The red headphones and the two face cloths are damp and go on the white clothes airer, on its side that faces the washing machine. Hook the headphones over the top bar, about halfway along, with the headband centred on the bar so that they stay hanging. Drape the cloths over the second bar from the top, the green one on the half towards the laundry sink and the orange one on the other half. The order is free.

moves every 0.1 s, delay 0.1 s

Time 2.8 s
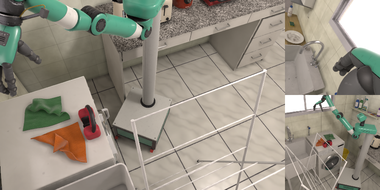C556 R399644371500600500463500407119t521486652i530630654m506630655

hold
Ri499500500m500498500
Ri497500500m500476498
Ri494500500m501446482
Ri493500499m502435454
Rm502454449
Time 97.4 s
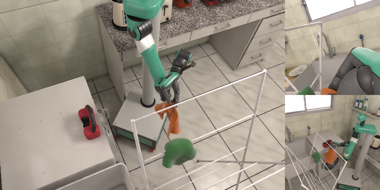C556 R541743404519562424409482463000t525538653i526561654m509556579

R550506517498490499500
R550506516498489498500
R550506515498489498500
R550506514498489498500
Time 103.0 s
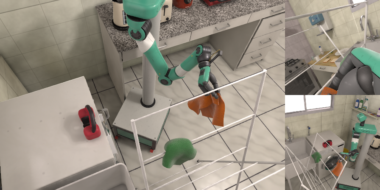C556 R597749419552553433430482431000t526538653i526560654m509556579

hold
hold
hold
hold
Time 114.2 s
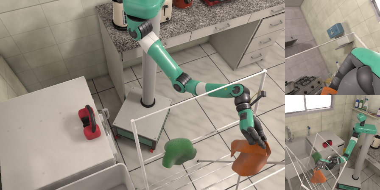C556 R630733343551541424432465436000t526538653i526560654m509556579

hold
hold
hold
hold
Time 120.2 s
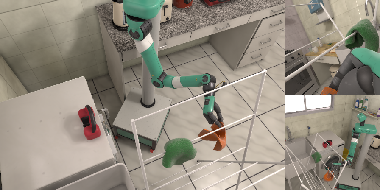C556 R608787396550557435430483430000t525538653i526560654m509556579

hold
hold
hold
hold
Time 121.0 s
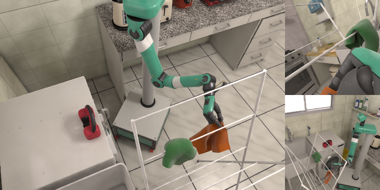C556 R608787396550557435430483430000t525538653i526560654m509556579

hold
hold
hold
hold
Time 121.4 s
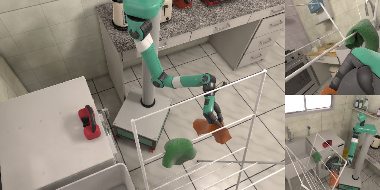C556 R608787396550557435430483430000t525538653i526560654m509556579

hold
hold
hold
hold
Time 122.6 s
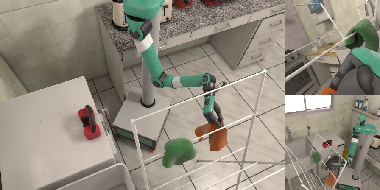C556 R608787396550557435430483430000t525538653i526560654m509556579

hold
hold
hold
hold
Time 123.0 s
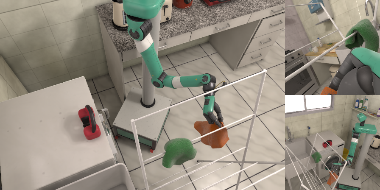C556 R608787396550557435430483430000t525538653i526560654m509556579

hold
hold
hold
hold
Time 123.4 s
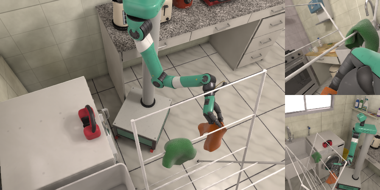C556 R608787396550557435430483430000t525538653i526560654m509556579

hold
hold
hold
hold
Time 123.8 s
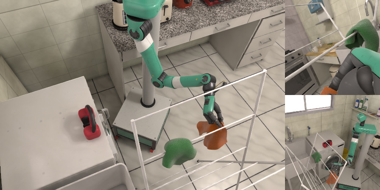C556 R608787396550557435430483430000t525538653i526560654m509556579

hold
hold
hold
hold
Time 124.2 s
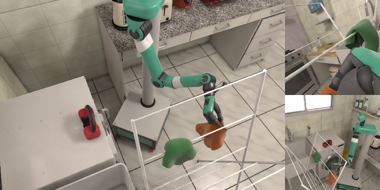C556 R608787396550557435430483430000t525538653i526560654m509556579

hold
hold
hold
hold
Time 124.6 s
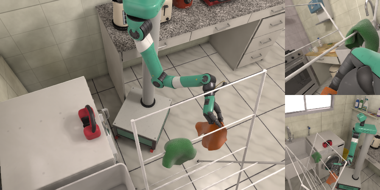C556 R608787396550557435430483430000t525538653i526560654m509556579

hold
hold
hold
hold
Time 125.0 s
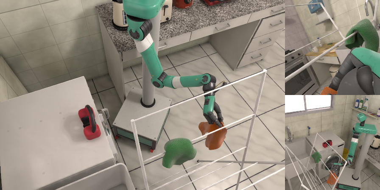C556 R608787396550557435430483430000t525538653i526560654m509556579

hold
hold
hold
hold
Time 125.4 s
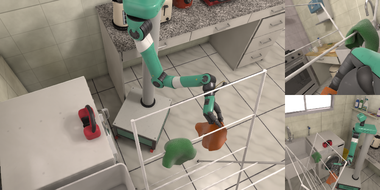C556 R608787396550557435430483430000t525538653i526560654m509556579

hold
hold
hold
hold
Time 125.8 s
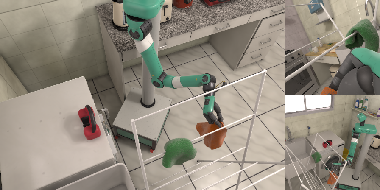C556 R608787396550557435430483430000t525538653i526560654m509556579

hold
hold
hold
hold
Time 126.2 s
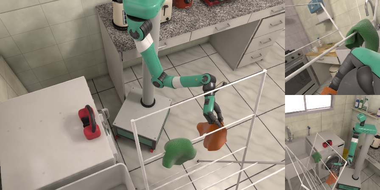C556 R608787396550557435430483430000t525538653i526560654m509556579

hold
hold
hold
hold
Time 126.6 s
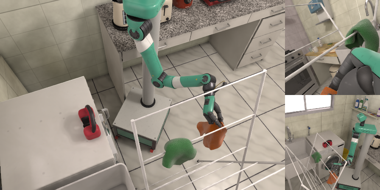C556 R608787396550557435430483430000t525538653i526560654m509556579

hold
hold
hold
hold
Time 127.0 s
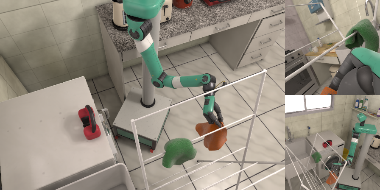C556 R608787396550557435430483430000t525538653i526560654m509556579

hold
hold
hold
hold
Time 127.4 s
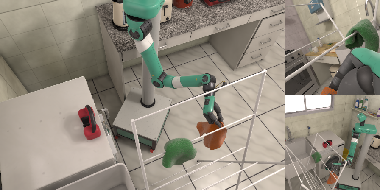C556 R608787396550557435430483430000t525538653i526560654m509556579

hold
hold
hold
hold
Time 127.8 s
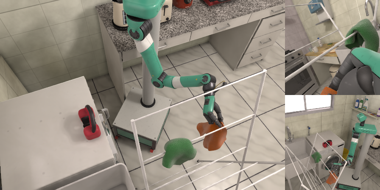C556 R608787396550557435430483430000t525538653i526560654m509556579

hold
hold
hold
hold
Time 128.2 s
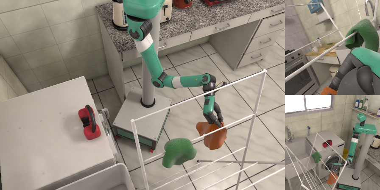C556 R608787396550557435430483430000t525538653i526560654m509556579

hold
hold
hold
hold
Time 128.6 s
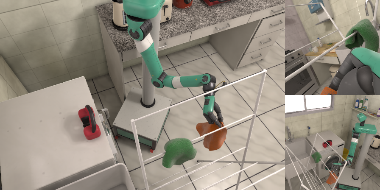C556 R608787396550557435430483430000t525538653i526560654m509556579

hold
hold
hold
hold
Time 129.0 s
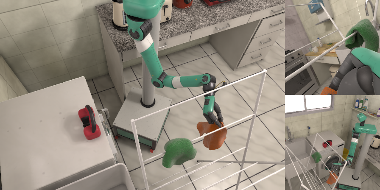C556 R608787396550557435430483430000t525538653i526560654m509556579

hold
hold
hold
hold
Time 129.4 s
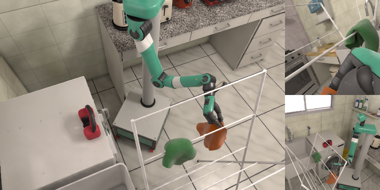C556 R608787396550557435430483430000t525538653i526560654m509556579

hold
hold
hold
hold
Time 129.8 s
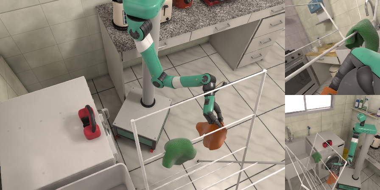C556 R608787396550557435430483430000t525538653i526560654m509556579

hold
hold
hold
hold
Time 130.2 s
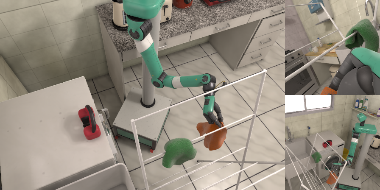C556 R608787396550557435430483430000t525538653i526560654m509556579

hold
hold
hold
hold
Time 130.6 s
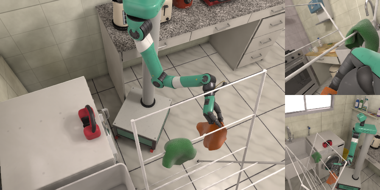C556 R608787396550557435430483430000t525538653i526560654m509556579

hold
hold
hold
hold
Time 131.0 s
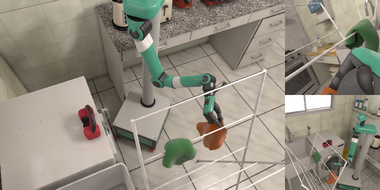C556 R608787396550557435430483430000t525538653i526560654m509556579

hold
hold
hold
hold
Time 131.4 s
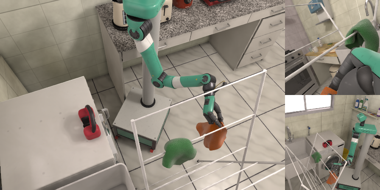C556 R608787396550557435430483430000t525538653i526560654m509556579

hold
hold
hold
hold
hold
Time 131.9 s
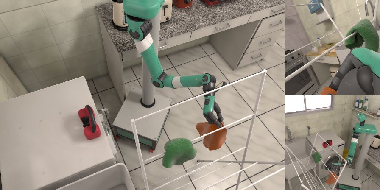C556 R608787396550557435430483430000t525538653i526560654m509556579

hold
hold
hold
hold
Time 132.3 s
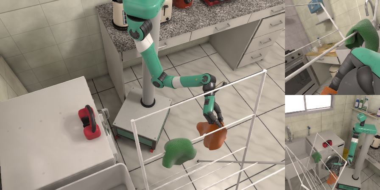C556 R608787396550557435430483430000t525538653i526560654m509556579

hold
R499500501500499502500
R499499502499498504500
R498499505498496507500
R498499507498493511500
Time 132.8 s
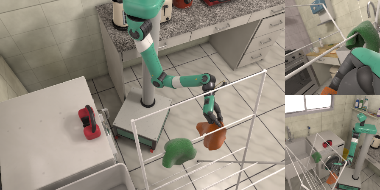C556 R607787397549560436434478428000t526538653i526560654m509556579

R497498508497491514500
R496497508497491515500
R496497509497490515500
R497497508497489515500
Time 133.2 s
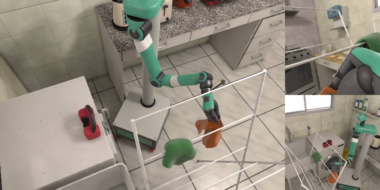C556 R606786401543567440451462422000t526538653i526560654m509556579

R497498508497489515500
R497497508497489514500
R497497508498489514500
R497496508498489514500
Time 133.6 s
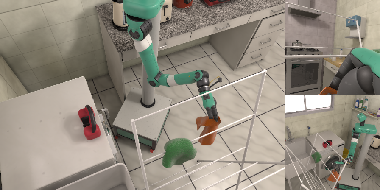C556 R604785404537574444475450417000t526538653i526560654m509556579

R498496507498488514500
R497496506498488514500
R497496506498488514500
R498495506498487513500
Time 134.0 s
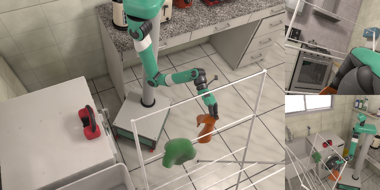C556 R603784408530580448502445417000t527538653i526560654m509556579

R498494506498487513500
R498494506498487513500
R498493506498487513500
R498492506498487512500
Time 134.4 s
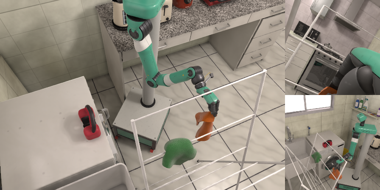C556 R602781410523584450529445422000t527538653i526560654m509556579

R498493506497486512500
R498492506497486512500
R498491506497486512500
R498490506496486511500
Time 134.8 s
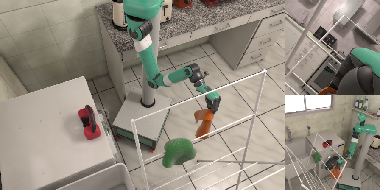C556 R601778413518585451555450433000t528538653i526560654m509556579

R497490506496486511500
R498489506496486512500
R498488506495487512500
R498487506494487511500
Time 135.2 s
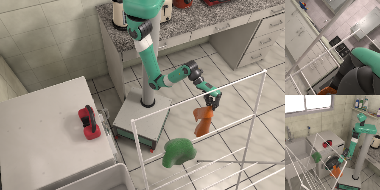C556 R600773416513584448575457450000t528538653i526560654m509556579

R498485505494487511500
R499484504494487512500
R500482504493487512500
R500482503493488512500
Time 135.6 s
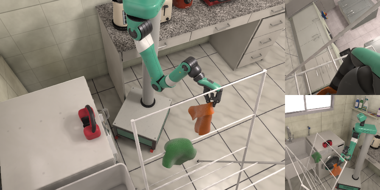C556 R599766418510580441590468471000t529538653i526560654m509556579

R500481502493489512500
R500480502492490512500
R500480501492491511500
R501482501494492510500
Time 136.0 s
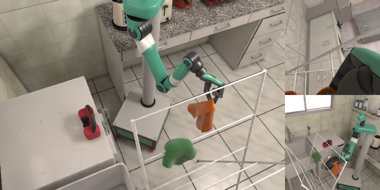C556 R599757418506574433598482489000t529538653i526560654m509556579

R501487500496494507500
R500492500497497505500
R500496500
Rt496534487
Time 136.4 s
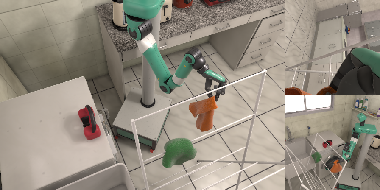C556 R599753418504571429599490495000t530538653i526560654m509556579

hold
hold
hold
hold
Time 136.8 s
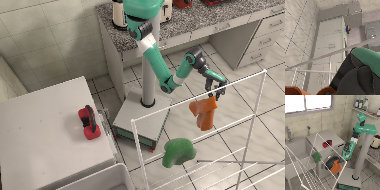C556 R599753418504571430599490495000t530539653i526560654m509556579

hold
hold
hold
hold
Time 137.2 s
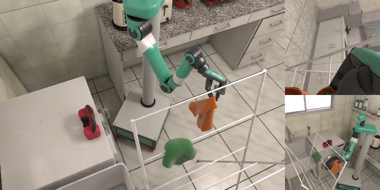C556 R599753418504571430599490495000t530539653i526560654m509556579

hold
hold
hold
hold
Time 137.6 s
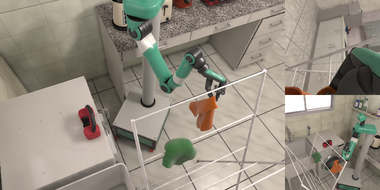C556 R599753418504571430599490495000t530539653i526560654m509556579

hold
hold
hold
hold
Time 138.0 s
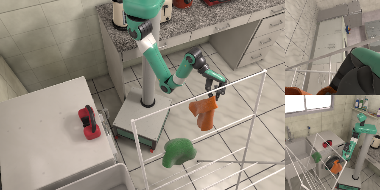C556 R599753418504571430599490495000t530539653i526560654m509556579

hold
hold
hold
hold
